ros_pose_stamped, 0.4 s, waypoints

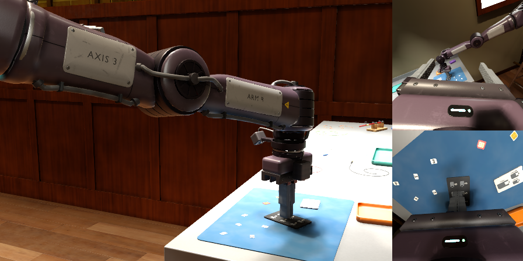R 680 -375 21, 0 0 -100, 96 -28 0, 0. L 520 46 373, -10 -99 -7, -92 12 -38, 110. Camera -146 -679 340, 83 53 -17, 54 -84 0
right_pose: {position: {x: 0.6799, y: -0.3747, z: 0.0206}, orientation: {x: 0.800, y: 0.601, z: -0.001, w: 0.002}}
right_gripper: {position: 0.0000}
left_pose: {position: {x: 0.5203, y: 0.0457, z: 0.3729}, orientation: {x: 0.377, y: -0.628, z: 0.546, w: 0.406}}
left_gripper: {position: 0.1100}

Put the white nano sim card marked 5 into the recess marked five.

right_pose: {position: {x: 0.6797, y: -0.3747, z: 0.0216}, orientation: {x: 0.800, y: 0.600, z: -0.002, w: 0.001}}
left_pose: {position: {x: 0.5203, y: 0.0458, z: 0.3362}, orientation: {x: 0.377, y: -0.628, z: 0.546, w: 0.406}}
